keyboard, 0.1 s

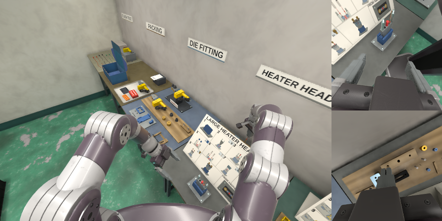R 519 686 508, 23 97 6, 31 -1 -95, 0. L 35 662 291, 63 72 -30, -43 0 -90, 94. Base. Camera 813, 0 69 73, 100 0 0

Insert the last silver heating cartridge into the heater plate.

R> a1 r14 s1 i2 e1 l1
